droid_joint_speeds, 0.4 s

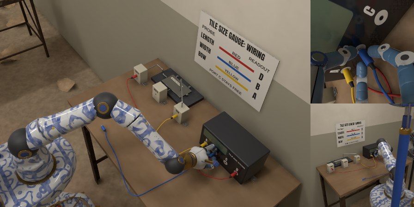R joints 19 63 -42 79 -64 -59 -113, 673 -384 55, 85 1 -53, -53 0 -85, 20, tips 0 -17 145, 17 9 146, -16 9 146. Torso joints 497. Base. Camera 24 -820 1166, 42 53 -73, 80 -61 1

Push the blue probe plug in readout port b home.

[0.07, 0.03, 0.15, 0.19, 0.45, -0.15, -0.45, 0.84, 0.000, -0.003, 0.002, 0.001, 0.002, 0.001, 0.000, 0.000, 0.000, 0.000, 0.000, 0.000, 0.000]
